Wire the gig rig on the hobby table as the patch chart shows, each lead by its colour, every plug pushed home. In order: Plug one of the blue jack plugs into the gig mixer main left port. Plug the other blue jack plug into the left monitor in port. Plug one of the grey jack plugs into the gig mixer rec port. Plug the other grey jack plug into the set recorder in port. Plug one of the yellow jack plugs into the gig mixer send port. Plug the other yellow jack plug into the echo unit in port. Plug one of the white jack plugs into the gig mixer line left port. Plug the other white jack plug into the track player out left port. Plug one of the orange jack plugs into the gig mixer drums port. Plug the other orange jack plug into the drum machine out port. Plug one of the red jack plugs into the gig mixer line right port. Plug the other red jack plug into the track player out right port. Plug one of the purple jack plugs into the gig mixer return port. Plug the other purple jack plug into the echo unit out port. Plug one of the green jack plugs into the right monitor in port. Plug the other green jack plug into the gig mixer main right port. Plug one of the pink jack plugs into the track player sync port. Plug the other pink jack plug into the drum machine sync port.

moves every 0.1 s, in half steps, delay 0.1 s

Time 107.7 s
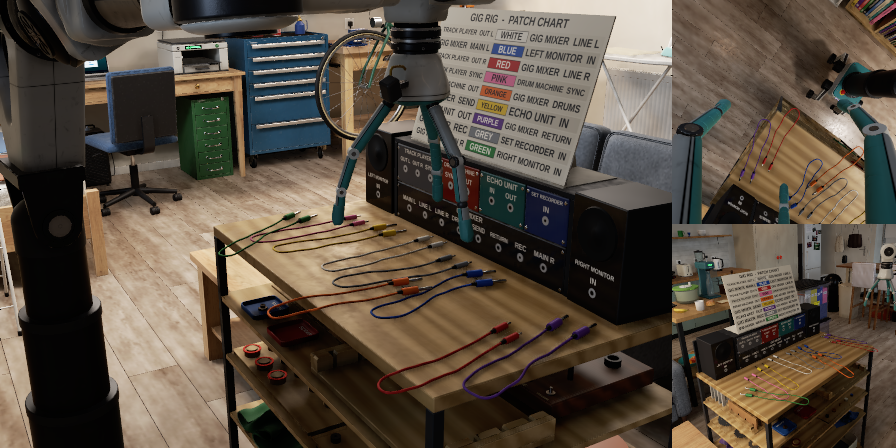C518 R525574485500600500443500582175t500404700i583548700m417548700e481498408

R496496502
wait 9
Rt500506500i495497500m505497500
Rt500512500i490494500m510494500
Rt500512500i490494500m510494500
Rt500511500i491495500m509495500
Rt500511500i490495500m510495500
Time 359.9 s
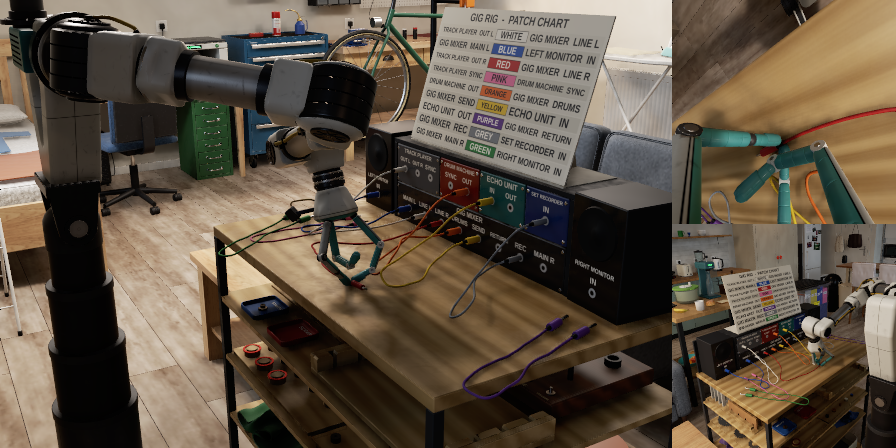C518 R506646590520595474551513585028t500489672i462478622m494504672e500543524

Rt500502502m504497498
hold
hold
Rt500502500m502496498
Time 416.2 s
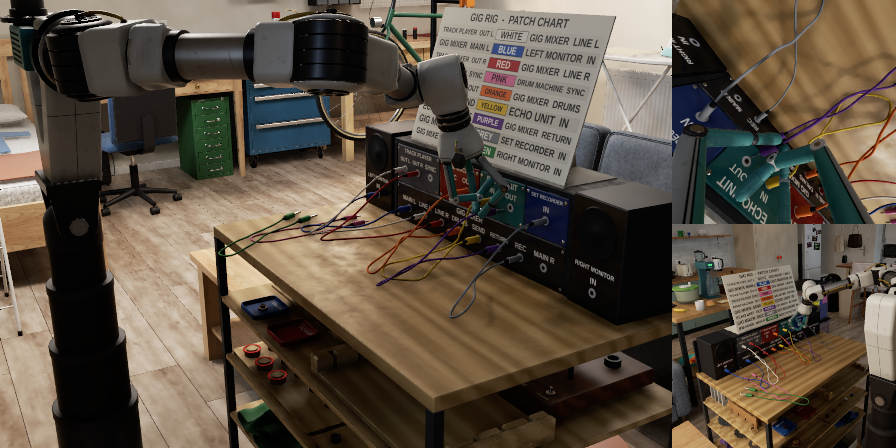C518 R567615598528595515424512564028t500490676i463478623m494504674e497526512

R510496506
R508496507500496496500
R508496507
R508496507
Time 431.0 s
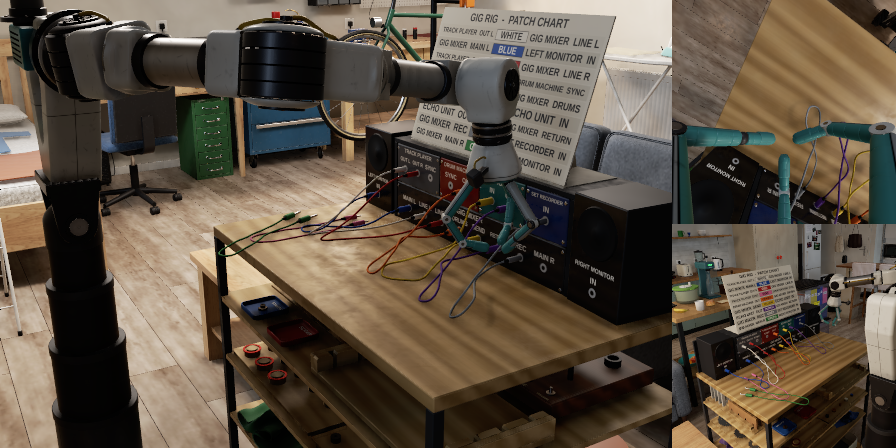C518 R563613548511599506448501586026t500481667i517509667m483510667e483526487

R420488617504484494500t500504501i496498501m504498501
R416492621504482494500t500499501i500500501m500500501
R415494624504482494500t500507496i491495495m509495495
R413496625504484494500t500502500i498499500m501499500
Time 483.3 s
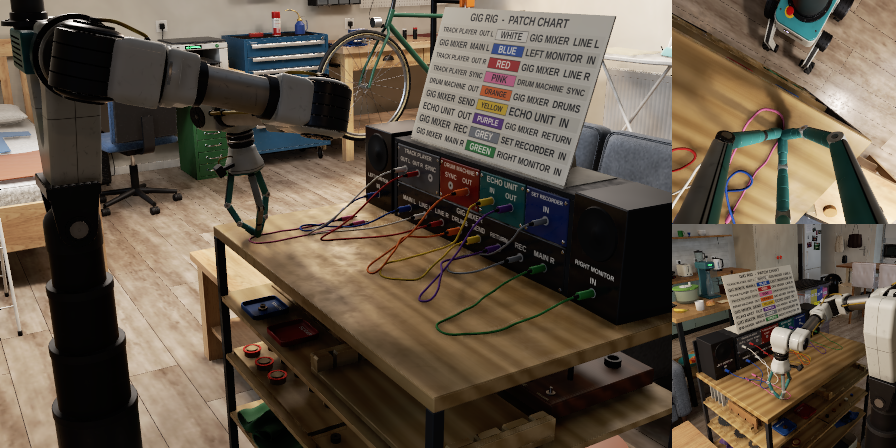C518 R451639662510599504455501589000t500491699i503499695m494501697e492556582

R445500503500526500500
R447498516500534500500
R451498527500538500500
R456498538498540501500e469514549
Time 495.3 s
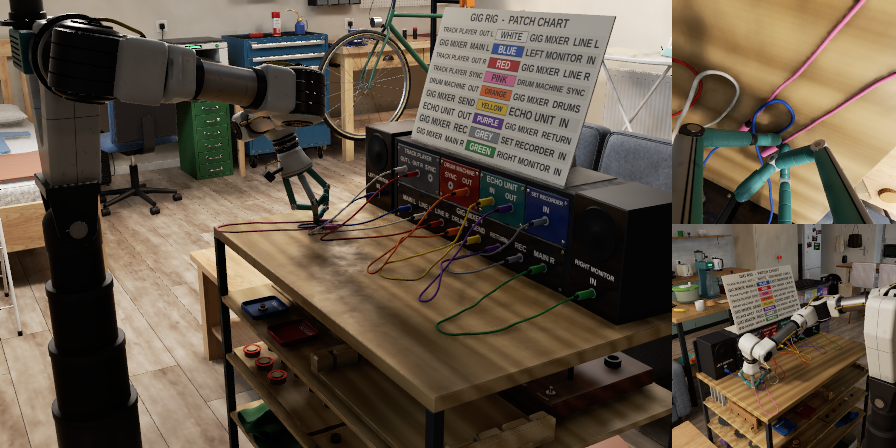C518 R487645685532595496473513596027t500489673i463478623m495504672e482553601

R495496503m501496499
R490490503
R477484503m501497499
R461480502
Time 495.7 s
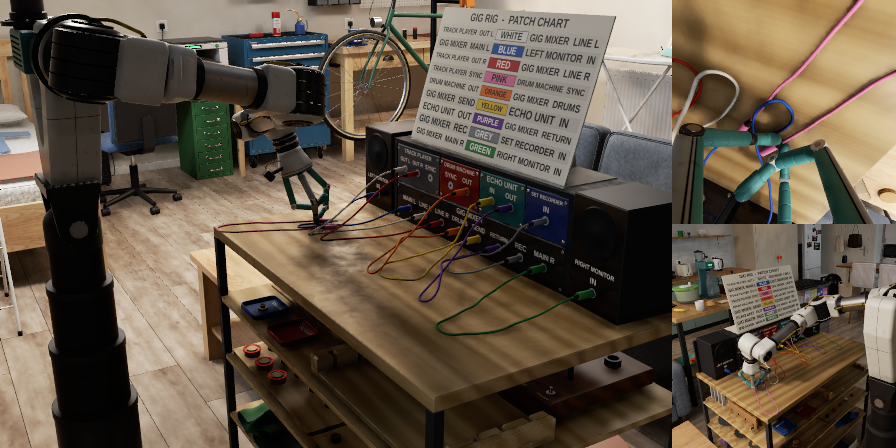C518 R487645686532595496473513596028t500489674i463478623m495504672e482553601

R454478503
R462478501
R476480501
hold
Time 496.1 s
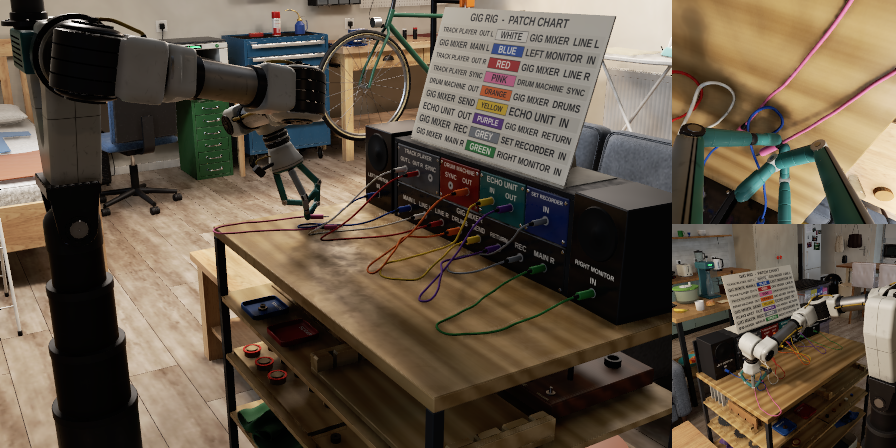C518 R481641686532595497473513596028t500489674i463478623m495504672e482552602

Rt500503499
R496496500
hold
hold
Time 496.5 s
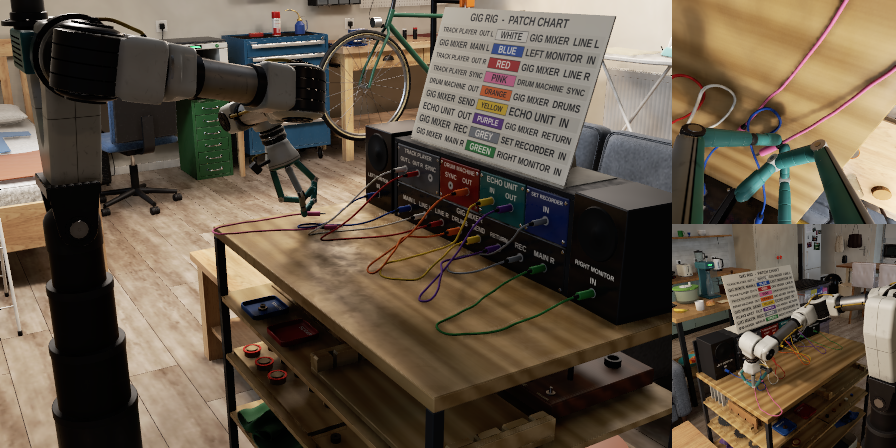C518 R480641686532595496473513596027t500490674i463478623m495504672e482552602

R496486500
R496472500
R493442499499496498500
R488414499499494498500e513450498
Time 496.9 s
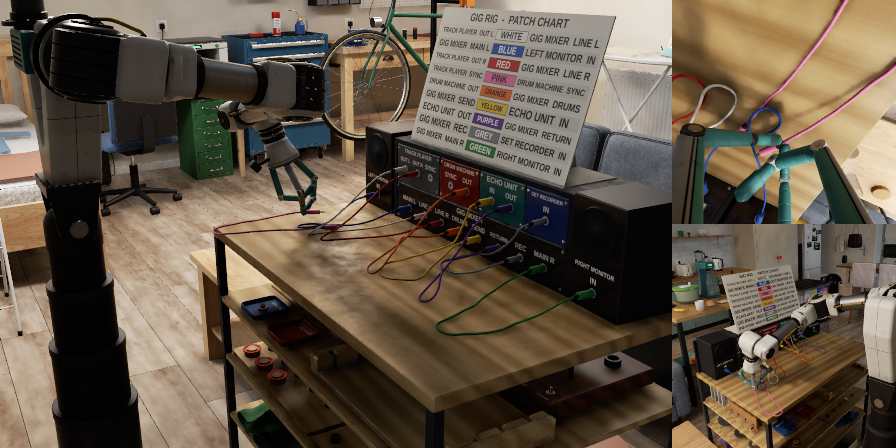C518 R480638686532595496473513596027t500490674i463478623m495504672e482550602

R484386499500492500500e516434496
R476372497498490501500e514428497
R463368494498490501500e512428496
R446370491498490501500
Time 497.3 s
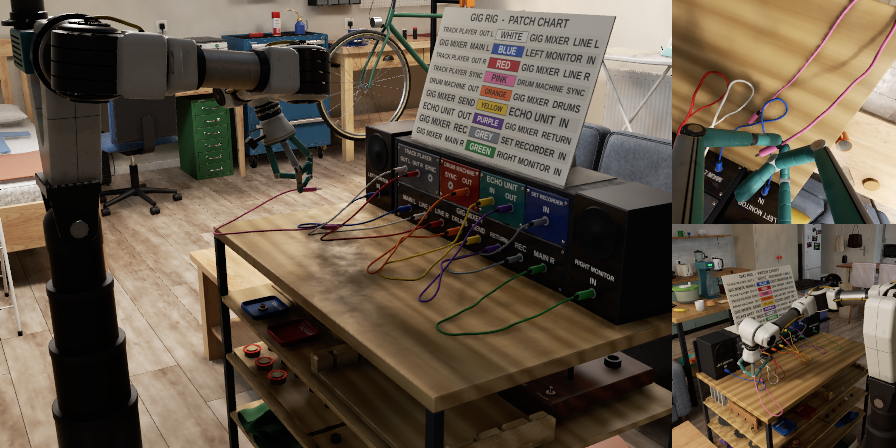C518 R477618685533595498468513594027t500490674i463478623m495504672e485539601

R430374491498490501500
R418380488499490498500e490434516
R413382488499490498500
R410384487499490498500e477382516
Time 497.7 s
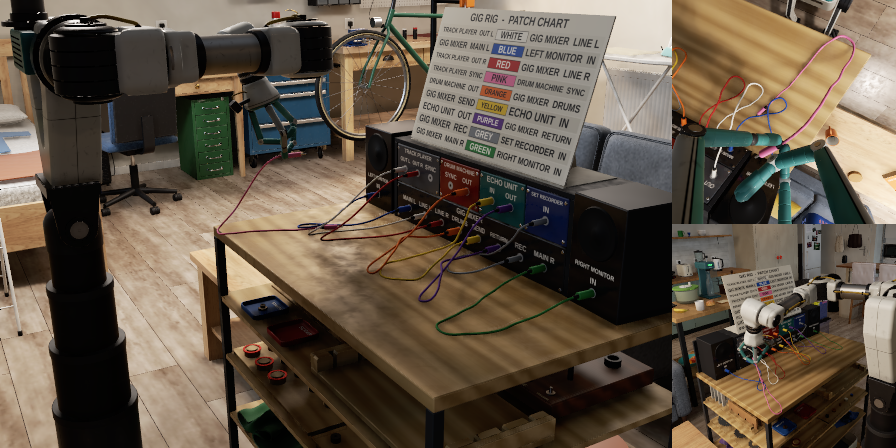C518 R465598684533594500463513592027t500490674i463478623m495504672e484528602

R410384486498490501500e470368515
R407386485498490501500e464372514
R398398485498490501500e457384513
R393410483498490501500e453404517
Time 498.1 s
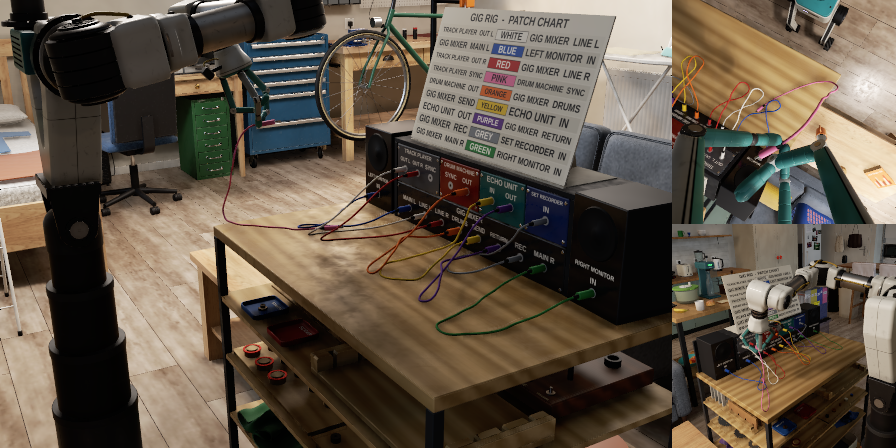C518 R450580681533594502457513590027t500490674i463478623m495504672e479508605

R382428480498490501500e451424523
R372444478498490501500e443428525
R368456475498490501500e435428526
R369462477498492501500e434438529
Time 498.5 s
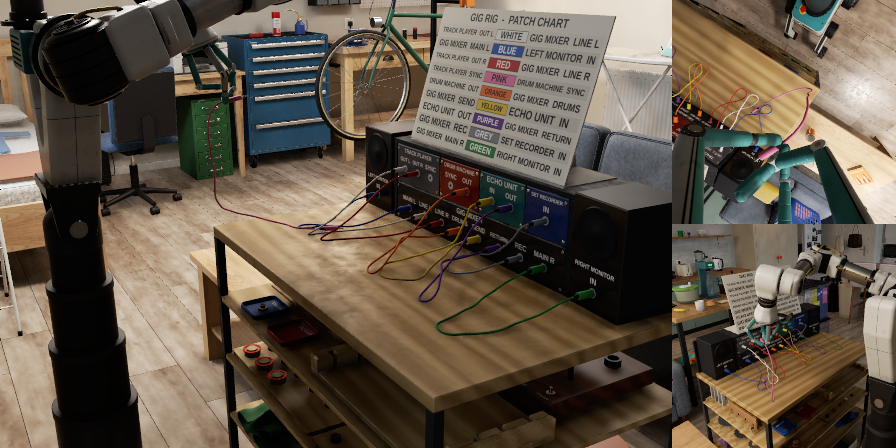C518 R431570678533594504452513587027t500490674i463478623m495504672e470495609

R378470477498494501500e439458531
R391478479e446472530
R403486482e449480528
R416490485e450472521
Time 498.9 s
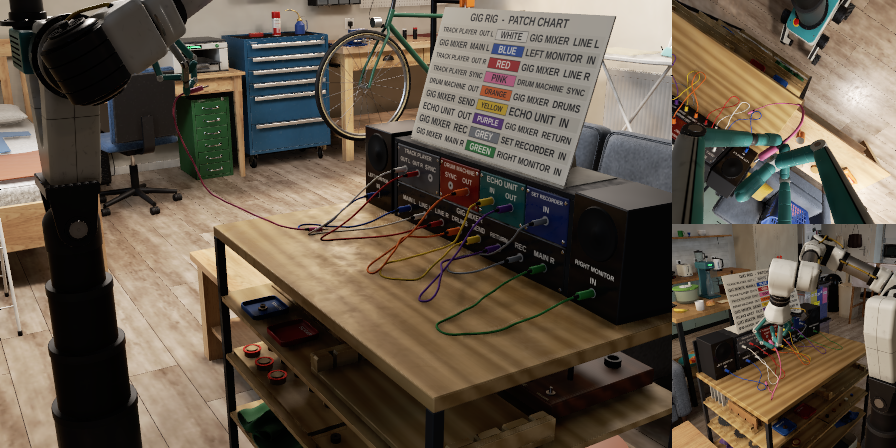C518 R415566675533594504450514586027t500490674i463478623m495504672e460488614

R433492487e454466512
R453494491e463466503
R470496495e478478500
Re490488498
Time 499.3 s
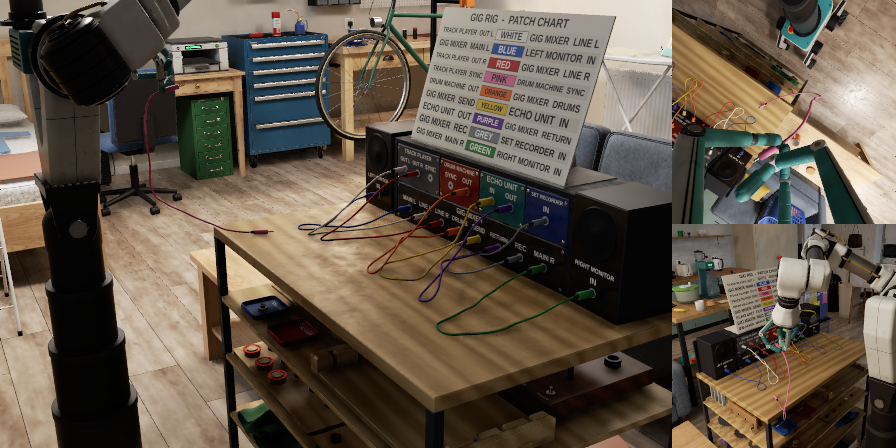C518 R404565673533594504450514585027t500490674i463478623m495504672e453483615

hold
hold
hold
hold
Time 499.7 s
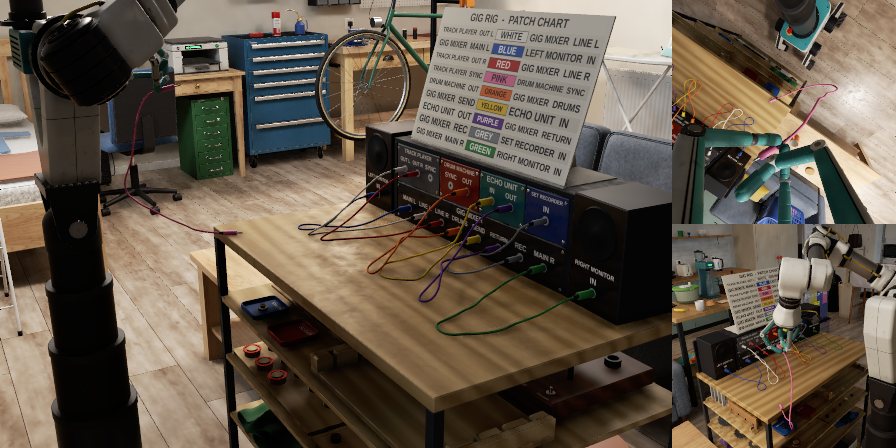C518 R403565673533594504450514585027t500490674i463478623m495504672e452482615

hold
hold
hold
hold
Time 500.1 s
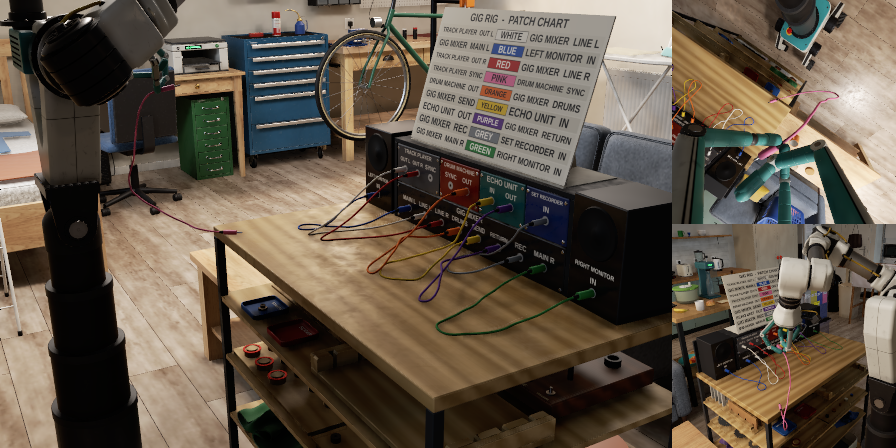C518 R403565673532594504450514585027t500490674i463478623m495504672e452482615

hold
hold
hold
hold
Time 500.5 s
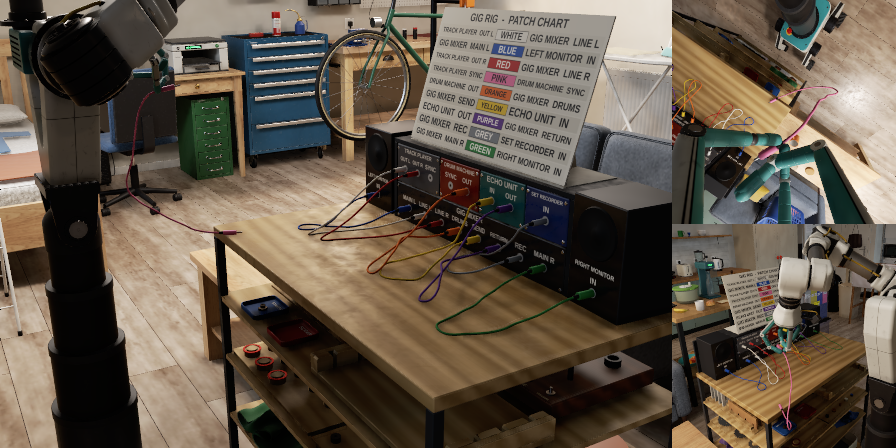C518 R403565673532595504450514585027t500490674i463478623m495504672e452482615

hold
R512498496500498500500
R529498494500496500500
R557498489500492500500
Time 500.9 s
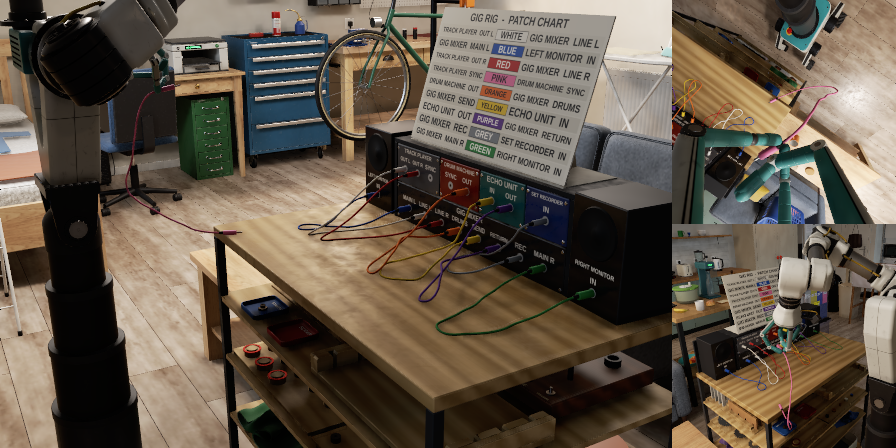C518 R404565673532594504449514585027t500490674i463478623m495504672e454482614

R581500483500490500500
R601500478500488500500
R612498477502488499500
R615500475500488500500
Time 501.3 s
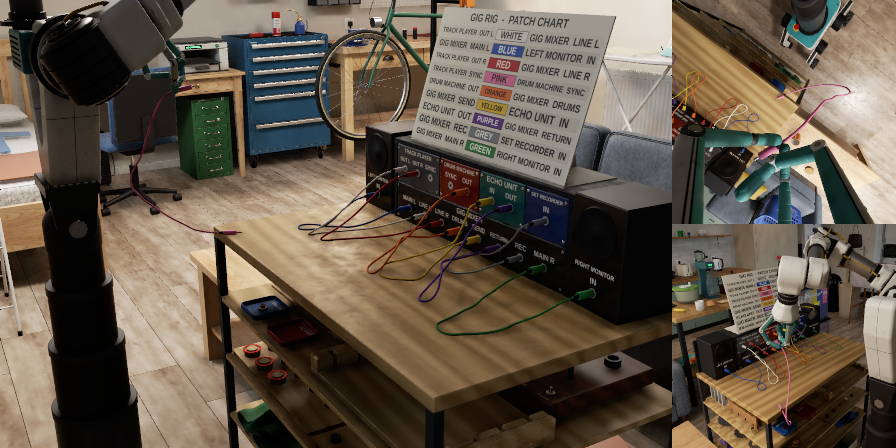C518 R418565671532595506445513582027t500490674i463478623m495504672e466484606

R615502475500488500500
R614508473499488498500
R613514471499488498500
R612520468501488497500e568526414
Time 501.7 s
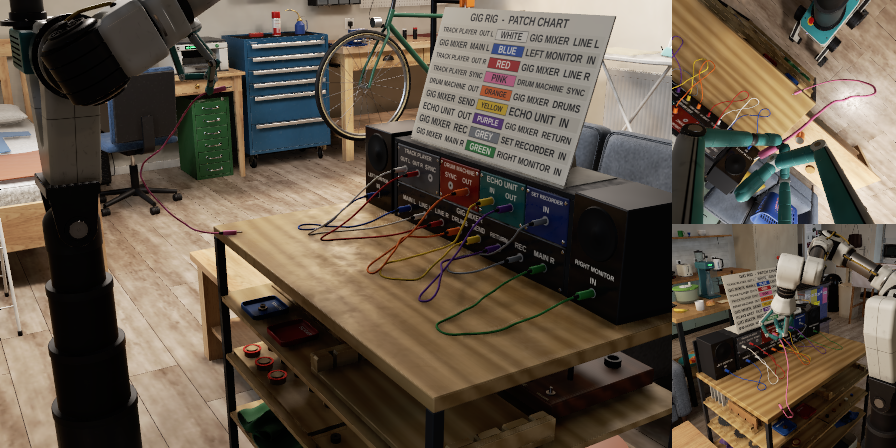C518 R437566667531595509439513578027t500490674i463478623m495504672e479488593

R611526466499486498500e566530410
R608530465499486498500e562534410
R606532466499488498500e557538413
R604538467499488498500e552542413
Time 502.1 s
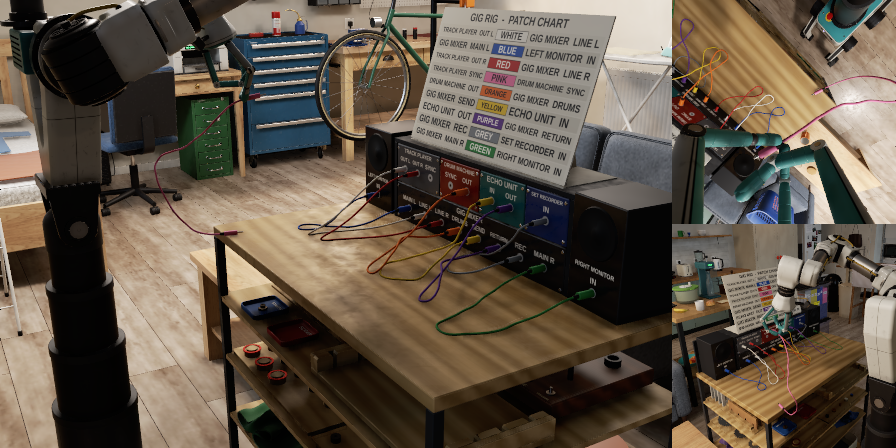C518 R458571661531595511433513573027t500490674i463478623m495504672e489493579

R603542468502488499500e548546413
R600546467500488500500
R597548466500486500500
R595548467499488498500
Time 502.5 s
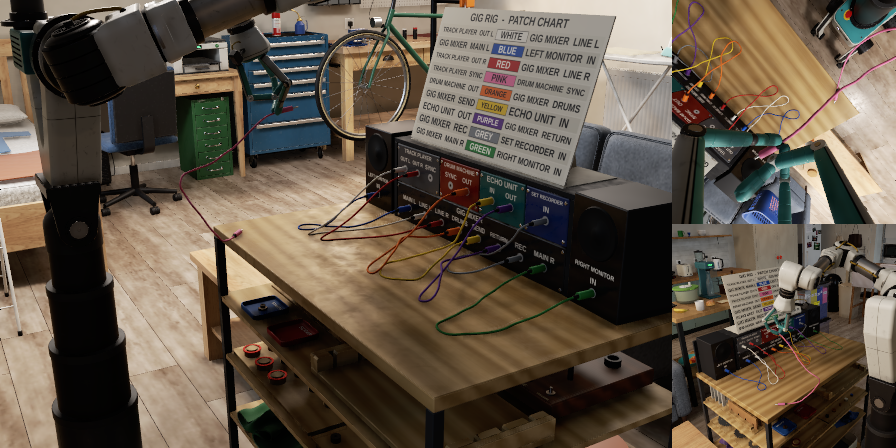C518 R472577656530595513428513569027t500490674i463478623m495504672e496501566

R589548468501488497500
R572538474501490497500
R552528483
R529514490
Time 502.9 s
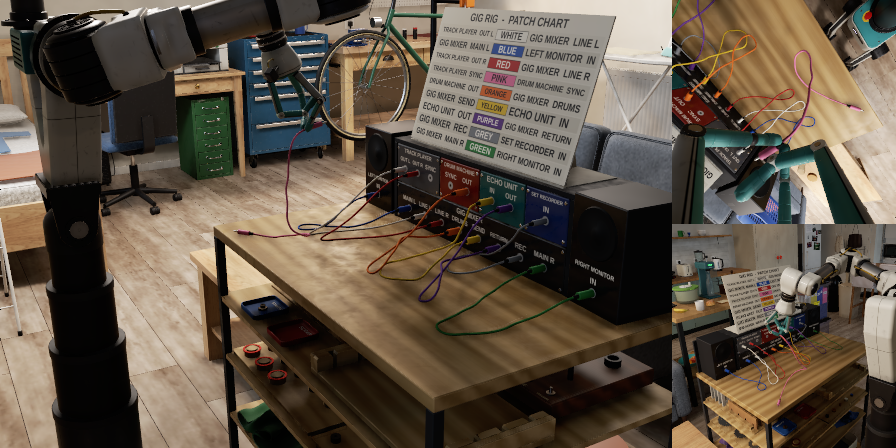C518 R487585651529595515424513564027t500490674i463478623m495504672e500507555

hold
hold
hold
hold
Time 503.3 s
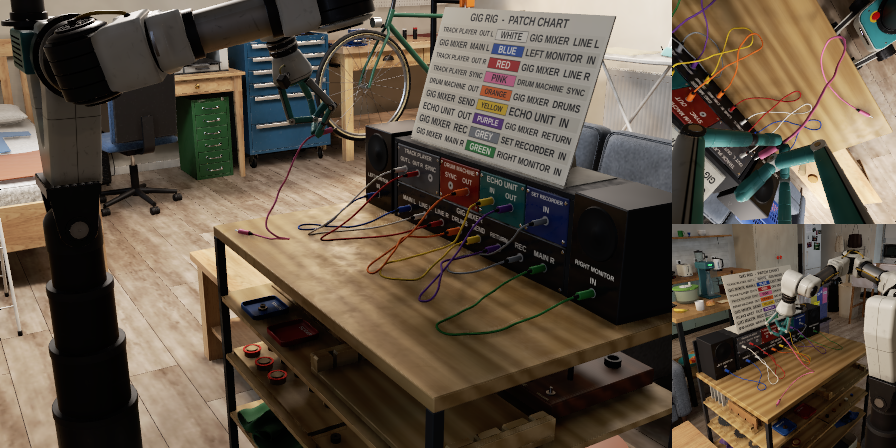C518 R489586650529594515424513563027t500490674i463478623m495504672e500508554

hold
hold
hold
hold
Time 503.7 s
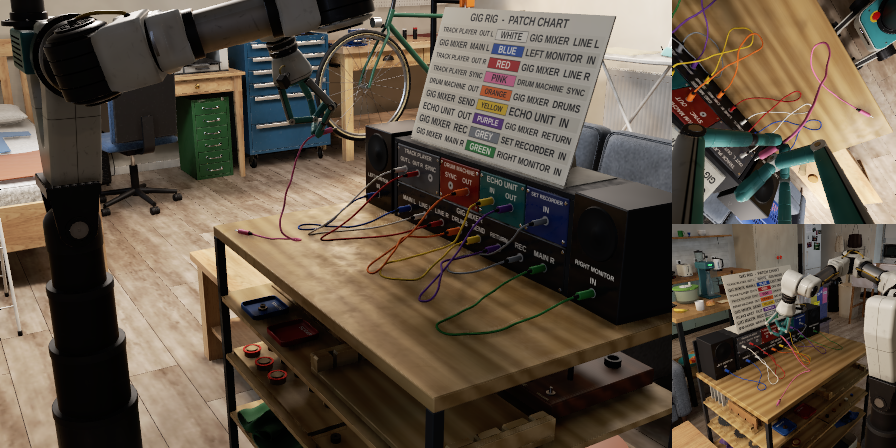C518 R489586650529594515424513563027t500490674i463478623m495504672e500508554

hold
hold
hold
hold
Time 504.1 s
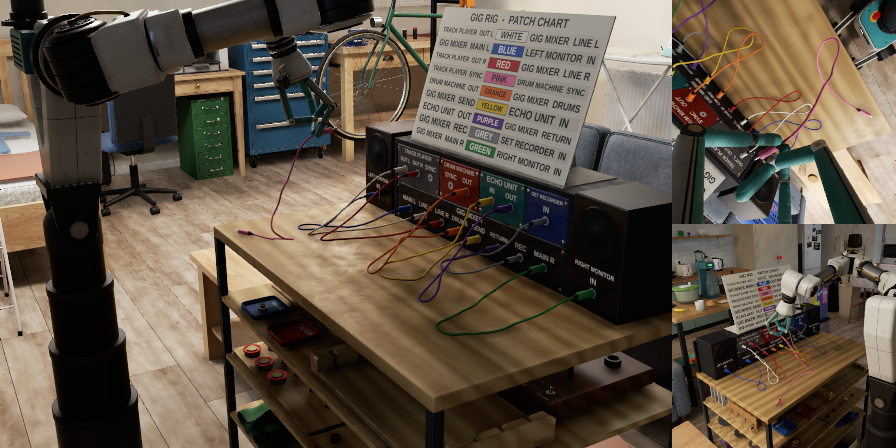C518 R489586651529594515424513563027t500490674i463478623m495504672e500508554

hold
hold
hold
hold
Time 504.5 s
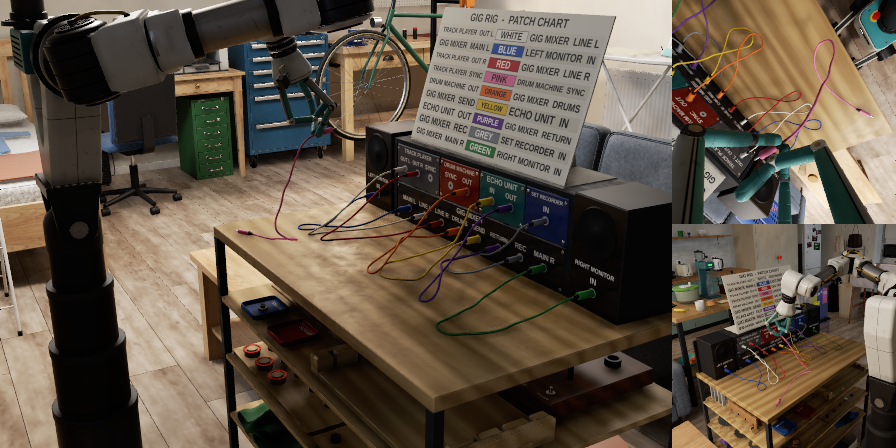C518 R489586651529594515424513563027t500490674i463478623m495504672e500508554

hold
hold
hold
hold
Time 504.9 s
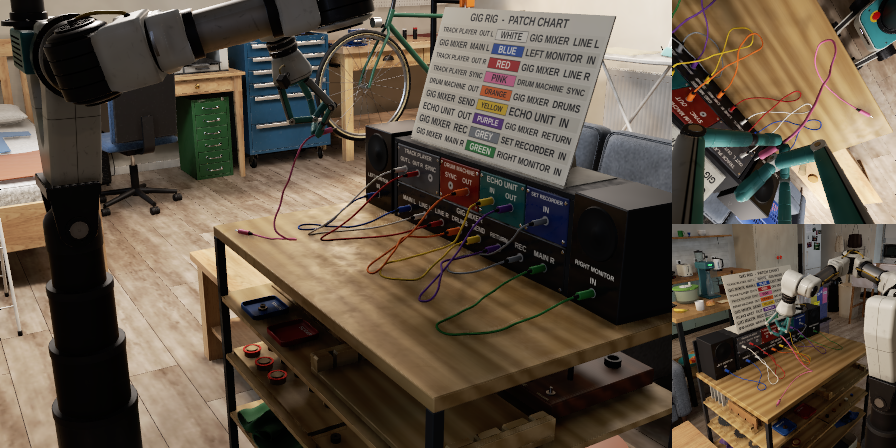C518 R489586651529594515424513563027t500490674i463478623m495504672e500508554

hold
R507504501
R521510501
R547524501
R573536499
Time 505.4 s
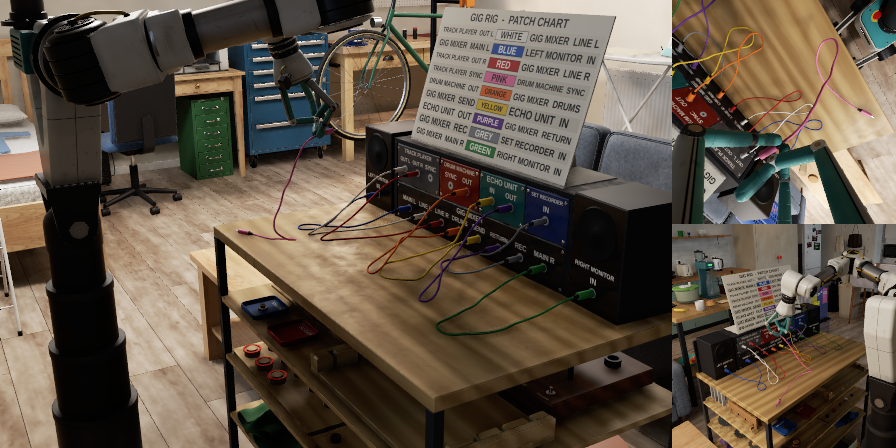C518 R493588651529594515424513563027t500490674i463478623m495504672e500509553

R597548497499500503500e508532471
R612558499
R614564503
R611572506
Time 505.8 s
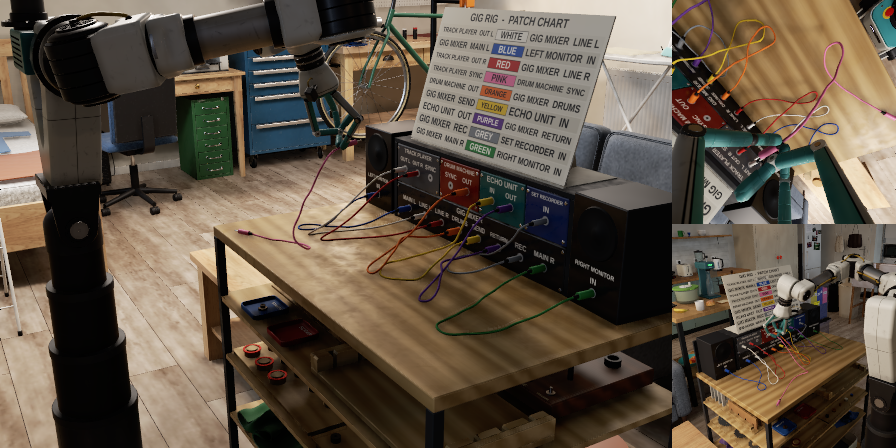C518 R507596650528595515423513563027t500490674i463478623m495504672e502515550

R603578513
R592580518
R580566524
R570548527e500528531
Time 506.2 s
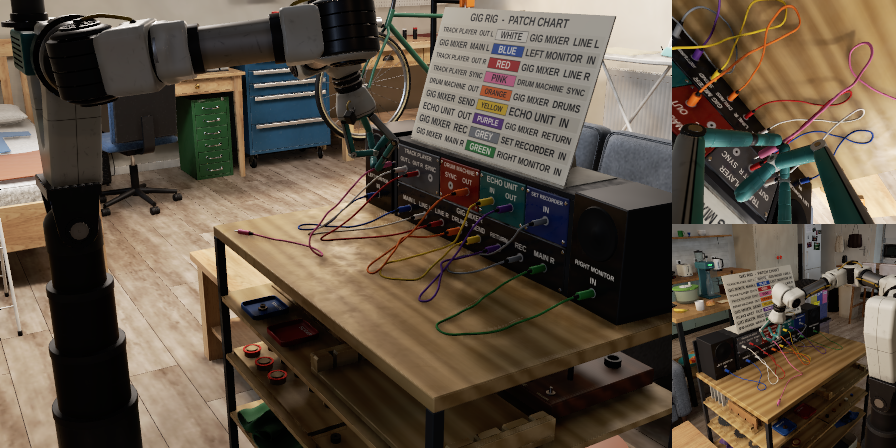C518 R524608653527595515423512563027t500490674i463478623m495504672e503524552

R562528529
R553516529
R541508524
R527504518
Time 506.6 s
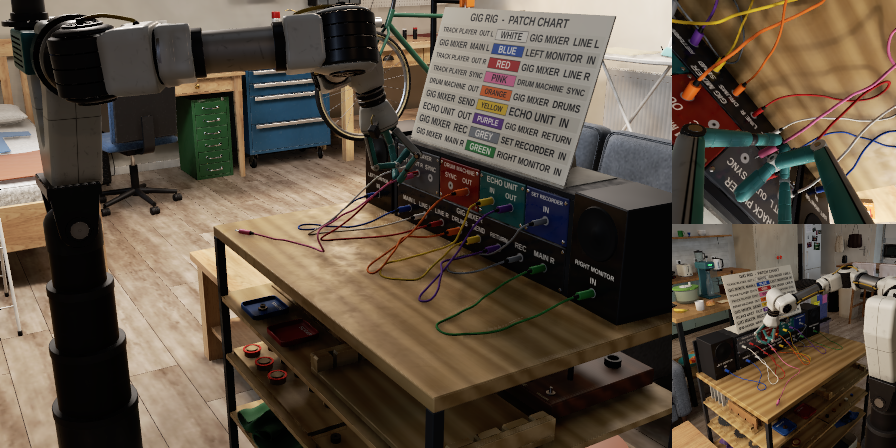C518 R535614658528595515423513563027t500490674i463478623m495504672e502526558

R516500510
hold
hold
hold
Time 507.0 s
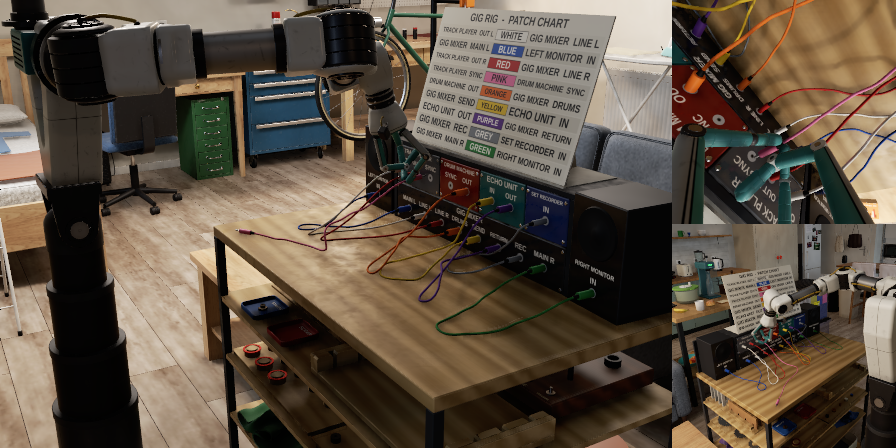C518 R538614659528595515423513563027t500490674i463478623m495504672e502527559

hold
hold
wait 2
R500498500496498505500
R503498501492498511500
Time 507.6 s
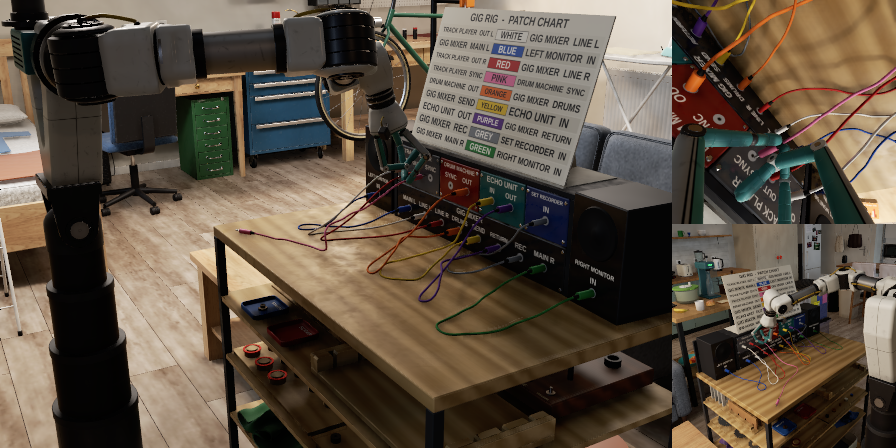C518 R538614659528595515423513563027t500490674i463478623m495504672e502527559

R506498504490496516500
R507498505490496516500
R506498504493496513500
R505496506
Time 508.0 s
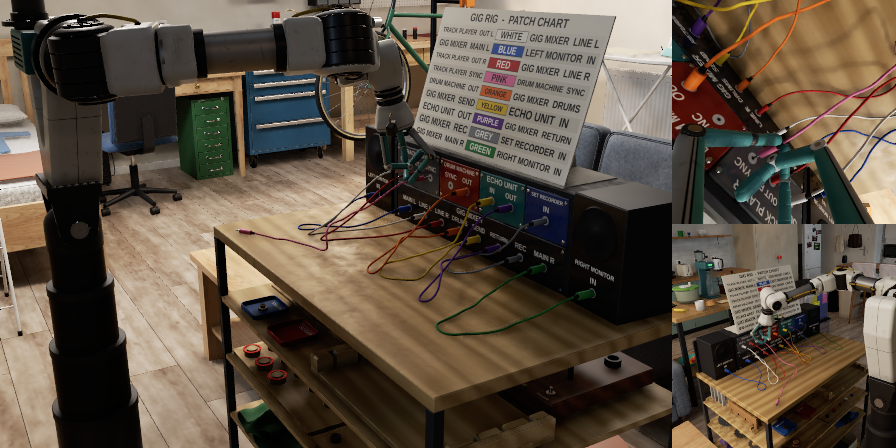C518 R539615659519598510421509560027t500490674i463478623m495504672e501527564

R506496504
R507496505
R506498504
R503498505
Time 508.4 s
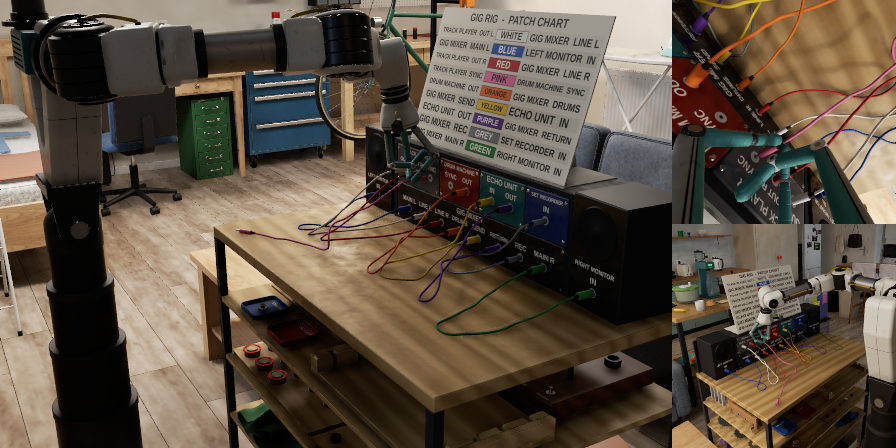C518 R540615659518598510421508560027t500490674i463478623m495505672e501527565

hold
hold
hold
R500498500
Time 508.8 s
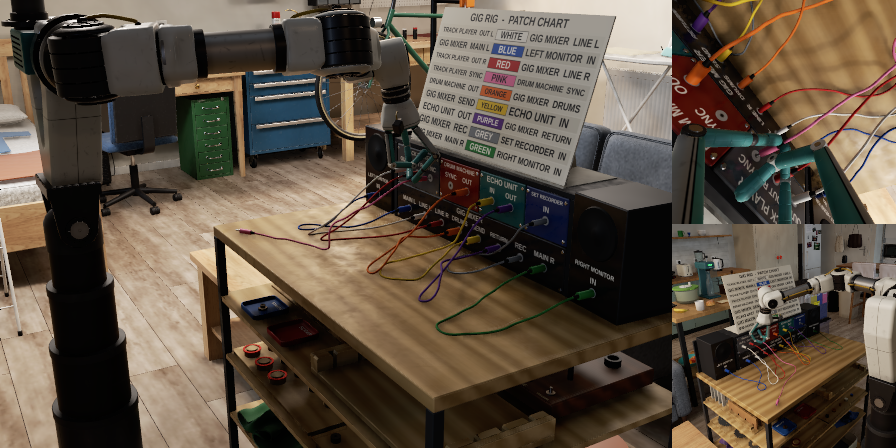C518 R540615660518598510421509560027t500490674i463478623m495505672e501527566

hold
R503498501
R504498503
R505500504
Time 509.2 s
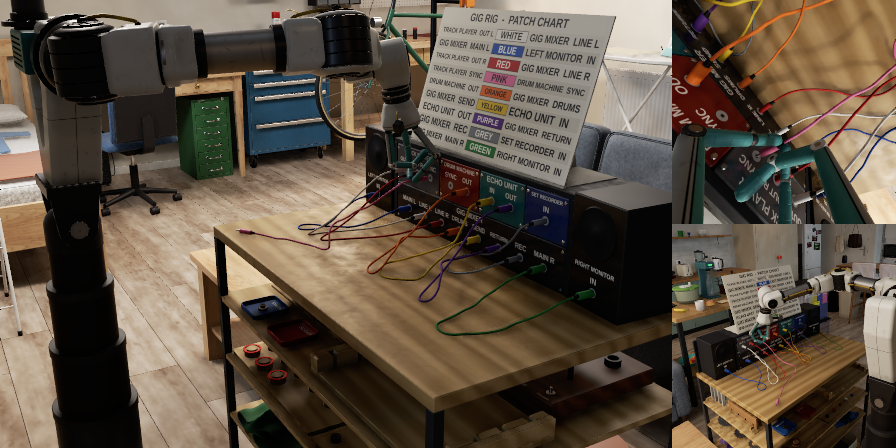C518 R541615660518598510421509560027t500491674i463478623m495505672e501527566

R505500504
hold
hold
hold
Rt500507493i511506519m502495495
